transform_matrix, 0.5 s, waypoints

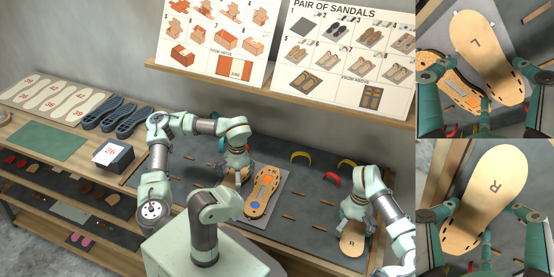R 539 -159 27, 0 0 -100, -38 92 0, 79, tips 0 -58 146, 35 25 146, -33 24 146. L 416 232 75, 2 0 -100, -27 96 -1, 111, tips 0 63 147, 55 -32 146, -55 -32 146. Base. Camera -313 -360 1076, 53 54 -65, 70 -72 -2
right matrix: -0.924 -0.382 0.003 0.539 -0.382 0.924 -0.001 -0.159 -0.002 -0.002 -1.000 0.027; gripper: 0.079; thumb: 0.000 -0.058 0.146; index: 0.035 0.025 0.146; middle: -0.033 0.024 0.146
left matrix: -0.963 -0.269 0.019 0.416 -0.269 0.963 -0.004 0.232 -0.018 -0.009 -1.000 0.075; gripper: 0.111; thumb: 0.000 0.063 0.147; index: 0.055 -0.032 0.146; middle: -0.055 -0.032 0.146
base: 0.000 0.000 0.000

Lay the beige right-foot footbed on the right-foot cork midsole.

right matrix: -0.924 -0.382 0.002 0.533 -0.382 0.924 -0.001 -0.141 -0.002 -0.002 -1.000 0.039; gripper: 0.064; thumb: 0.000 -0.046 0.146; index: 0.030 0.017 0.144; middle: -0.030 0.017 0.144
left matrix: -0.953 -0.297 0.058 0.444 -0.292 0.953 0.079 0.241 -0.079 0.058 -0.995 0.086; gripper: 0.085; thumb: 0.000 0.051 0.147; index: 0.043 -0.025 0.146; middle: -0.043 -0.024 0.146
